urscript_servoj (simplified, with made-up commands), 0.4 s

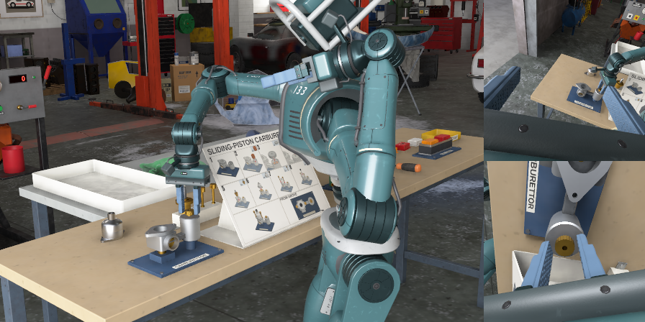R joints 96 35 -113 112 -93 71 7, 400 -122 121, 0 -1 -100, 94 -34 0, 33. L joints 10 67 92 143 -50 100 28, 188 294 511, 84 -46 -29, -49 -87 -7, 110. Torso joints 486. Base. Camera 308 1535 659, -3 -97 -24, -100 4 -2
right: servoj([1.6724, 0.6021, -1.9645, 1.9481, -1.6169, 1.2383, 0.1177])
right: rq_move(178)
left: servoj([0.1720, 1.1614, 1.6126, 2.5020, -0.8706, 1.7372, 0.4882])
left: rq_move(0)
set_torso([0.486])
set_base([0.000, 0.000, 0.0000])

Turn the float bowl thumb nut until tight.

right: servoj([1.6822, 0.6033, -1.9746, 1.9532, -1.6152, 1.2251, -0.7124])
left: servoj([0.1715, 1.1651, 1.6116, 2.4989, -0.8717, 1.7357, 0.4884])
set_torso([0.485])
